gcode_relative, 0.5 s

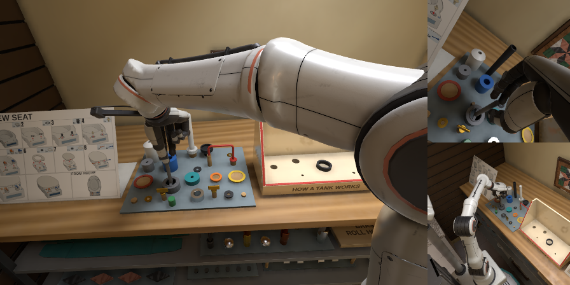R 523 370 148, 0 0 -100, 100 0 0, 20, tips 22 46 176, 34 87 178, 9 87 177, -14 57 94, -30 56 85. Base. Camera -14 215 531, 84 1 -54, -2 -100 -5

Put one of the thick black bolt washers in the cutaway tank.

G91 G1 X0.0 Y0.0 Z0.0 A0.0 B0.0 C0.0 S8.3
M100 (thumb) 0.0 6.2 0.0
M100 (index) 0.1 -7.1 0.0
M100 (middle) 0.0 -6.7 0.0
